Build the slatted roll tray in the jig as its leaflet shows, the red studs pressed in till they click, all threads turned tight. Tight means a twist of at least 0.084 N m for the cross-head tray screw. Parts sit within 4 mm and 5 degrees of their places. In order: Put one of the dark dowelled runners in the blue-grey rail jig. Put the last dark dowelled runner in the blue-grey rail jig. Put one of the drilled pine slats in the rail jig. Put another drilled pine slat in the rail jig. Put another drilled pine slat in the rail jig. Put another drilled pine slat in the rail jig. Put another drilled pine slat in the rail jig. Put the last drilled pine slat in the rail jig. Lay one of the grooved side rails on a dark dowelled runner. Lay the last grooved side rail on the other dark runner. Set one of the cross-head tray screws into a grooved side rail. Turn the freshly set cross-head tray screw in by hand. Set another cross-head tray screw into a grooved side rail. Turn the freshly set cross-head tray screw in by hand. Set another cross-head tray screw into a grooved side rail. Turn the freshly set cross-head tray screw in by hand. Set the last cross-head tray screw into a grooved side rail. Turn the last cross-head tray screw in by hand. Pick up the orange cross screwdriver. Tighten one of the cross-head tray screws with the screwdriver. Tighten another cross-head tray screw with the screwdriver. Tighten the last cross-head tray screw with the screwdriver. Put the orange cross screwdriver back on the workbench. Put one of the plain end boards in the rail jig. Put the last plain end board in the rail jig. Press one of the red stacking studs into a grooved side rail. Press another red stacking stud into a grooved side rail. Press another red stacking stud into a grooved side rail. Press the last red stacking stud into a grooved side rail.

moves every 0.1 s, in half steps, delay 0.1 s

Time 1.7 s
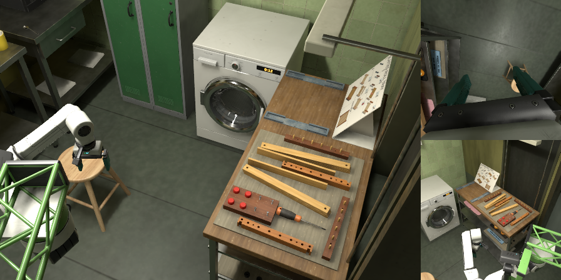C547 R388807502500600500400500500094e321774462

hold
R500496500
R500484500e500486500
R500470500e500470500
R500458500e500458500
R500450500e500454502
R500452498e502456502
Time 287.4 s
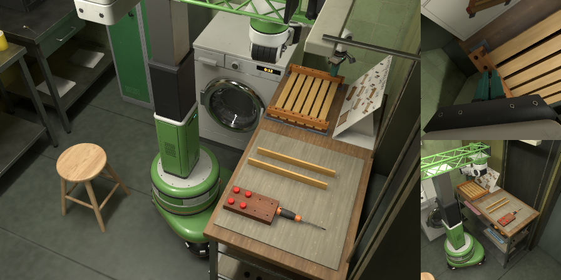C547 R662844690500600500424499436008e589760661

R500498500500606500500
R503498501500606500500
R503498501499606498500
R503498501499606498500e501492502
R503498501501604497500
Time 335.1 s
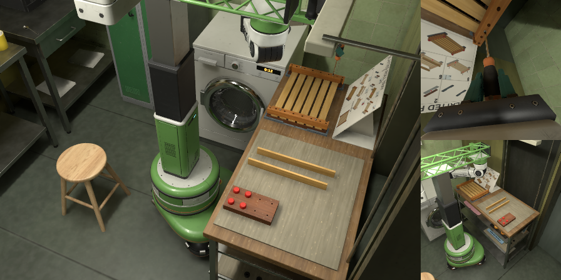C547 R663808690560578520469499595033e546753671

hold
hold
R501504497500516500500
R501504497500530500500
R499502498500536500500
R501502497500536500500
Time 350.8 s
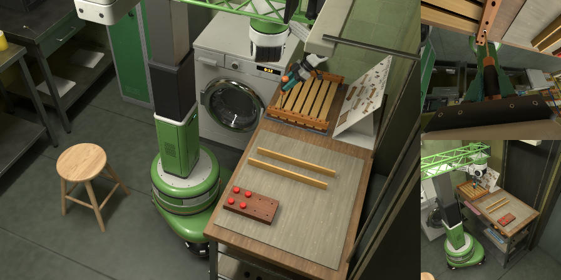C547 R584808623436577494509500400033e559735675

R499504503501540497500e544490495
R499504503501540497500
R499504503502536499500
R499504503502524499500
hold
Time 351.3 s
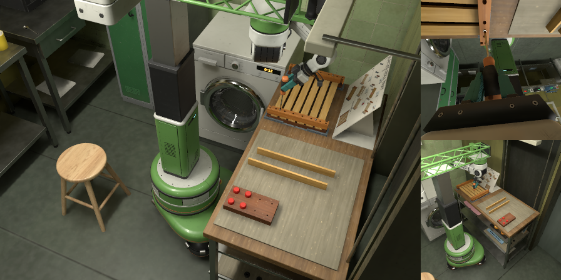C547 R583808623437577513480500402033e570732674

hold
R498504501500492500500
R500502500502478499500
R500494500502480499500
R500486500
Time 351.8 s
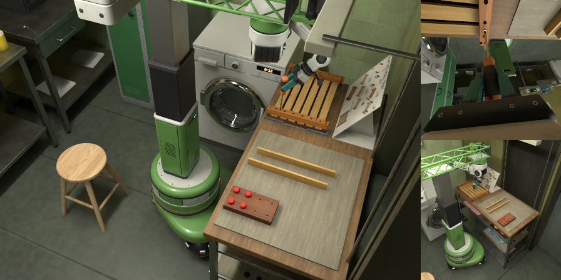C547 R583808623436577508488500401033e568732674

R501476490
R503474473503502501500
R510480434509504499500e581494484
R516488393513506499500e646496460
R514496371520510498500e676530433
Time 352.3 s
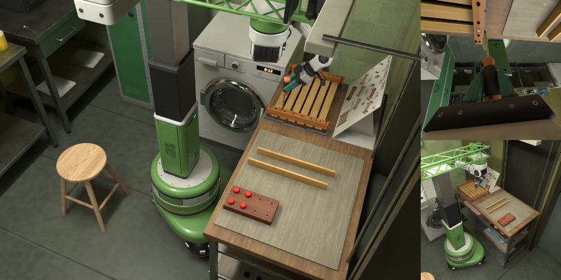C547 R585803614437577512487505401033e574731673

R510502364522512494500e667586405
R505506367524514490500e655608378
R498508378525516487500e648580354
R493510386527516486500
R488514389527516482500
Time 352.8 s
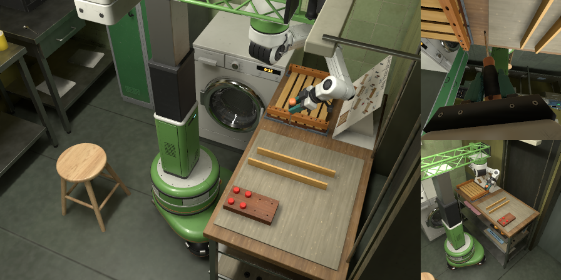C547 R586804580446576536476527407033e618748645

R483518389524516479500
R480518391524518474500
R475522394522520471500
R469526397519522465500e515516286
R464530400514522461500e488508288
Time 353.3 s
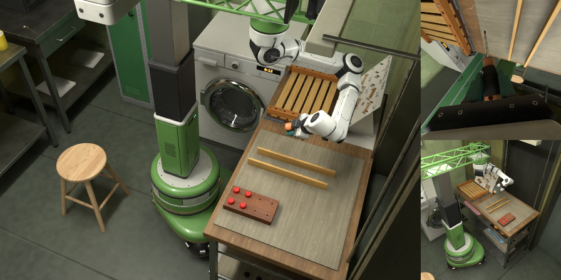C547 R581809551472574561471554421033e640757592

R462536404510524454500e463504292
R460542410505528450500e441496298
R464544419497530448500e426466304
R471546427489530446500e411438315
R481546432479530449500e398426335
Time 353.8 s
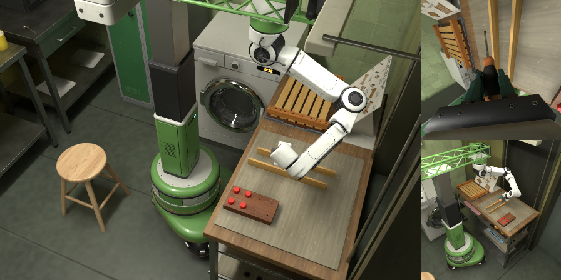C547 R572820528520573566481569430033e629756538

R488544433472530454500e395444369
R499542431464530459500e406472409
R506540431460530463500e417490435
R515536428455530471500e436490454
R520532423450530478500
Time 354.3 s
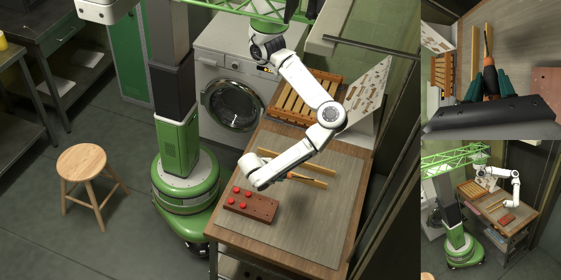C547 R571831510563571532485552416033e603745506

R526526419448530487500
R530522417449530493500e491490493
R534520412453526500500e509492504
R531524412458522504500e512492505
R527540428469518507500e509508507
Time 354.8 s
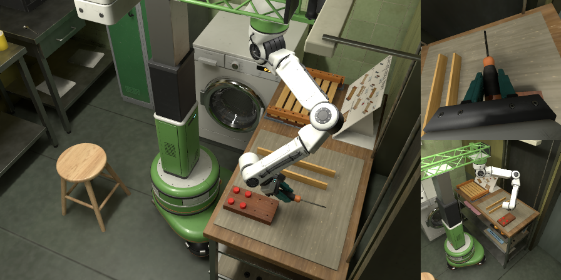C547 R578838487570569483465513407033e597742502

R519552449480514505500e506528510
R512552477490506503500e510544517
R505540492497502502500e512546521
R501522502e509532515
hold
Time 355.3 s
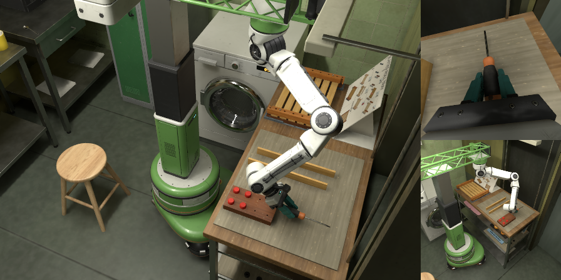C547 R582850478566568469458500409033e599749505

hold
R500500500
R498510501
R497518502
R498524501
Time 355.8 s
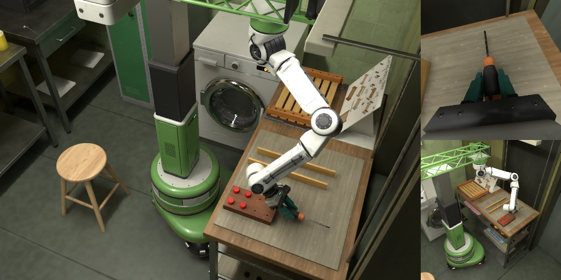C547 R582852478566568469458500409033e600751506

R498524501
R500516500
hold
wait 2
R500500500500500500513
hold
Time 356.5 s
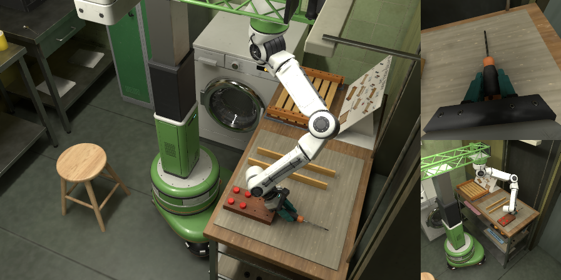C547 R581856478566568469458500409033e598755507

hold
hold
hold
hold
R500490500500500500480
R500474500
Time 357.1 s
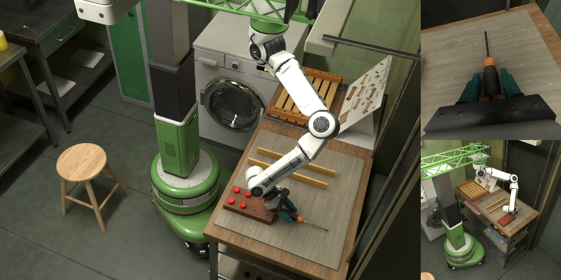C547 R581856478566568469458500409046e598755507

R499448505504500507500
R497418511507500517500e550426510
R498420536513500530500e574416531
R499450577519500540500
R502482613523498547500
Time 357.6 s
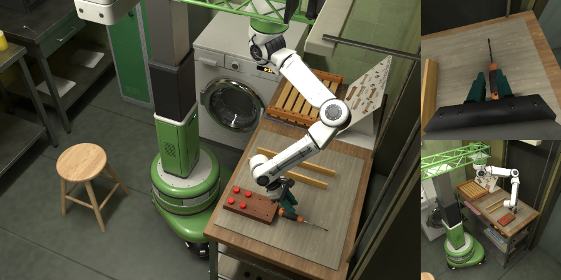C547 R581841482558577473458500409026e609741509

R501498632523498551500
R500504637523500551500e597472621
R499504640523500551500e586468630
R500510630522498545500e569476624
R501522616517498536500e549494610
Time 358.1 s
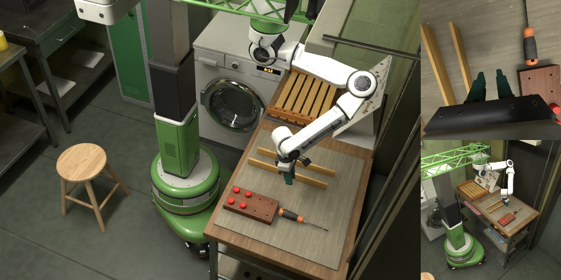C547 R581839514519598491458500409026e634732538

R500532582513500525500e533524594
R498538540e519542563
R500530512
R498516501
hold
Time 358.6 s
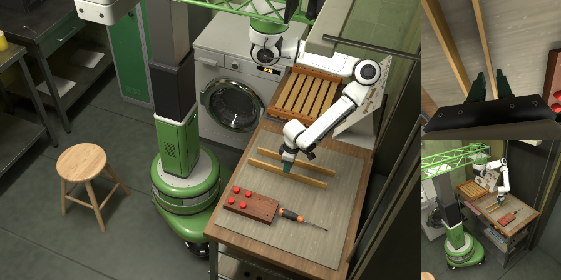C547 R582847532500600500458500409026e642737557

hold
hold
R500510500
R502522499
R500532500
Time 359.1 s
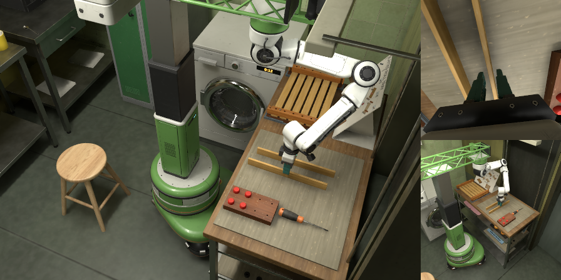C547 R582849532500600500459500409026e642738557

R500532500
R500524500
R500514500
R500508500
hold
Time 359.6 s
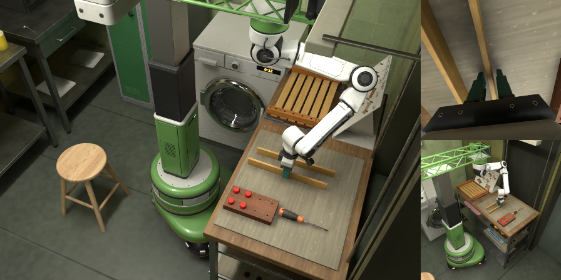C547 R582855532500600500459500409026e641744557

hold
R500498500500498500474
hold
hold
hold
hold
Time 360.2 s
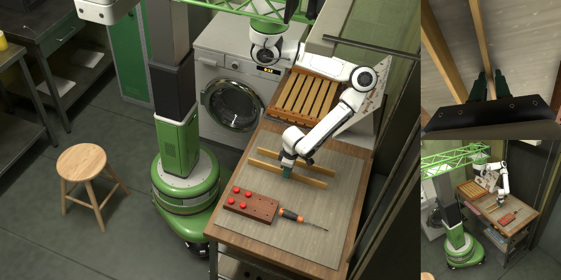C547 R582855532500600500459500409017e641744557

hold
hold
hold
Re502512520
Re504536554
Re503554580
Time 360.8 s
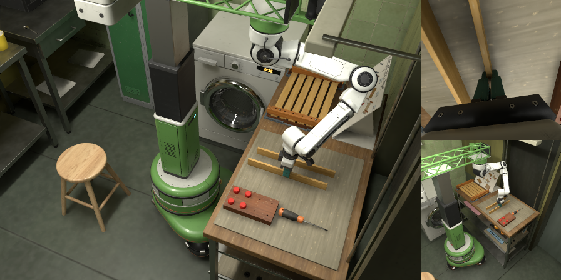C547 R582855532500600500459501409009e641745558

Re496562588
Re488566589
Re478570585
Re472570582
Re465568579
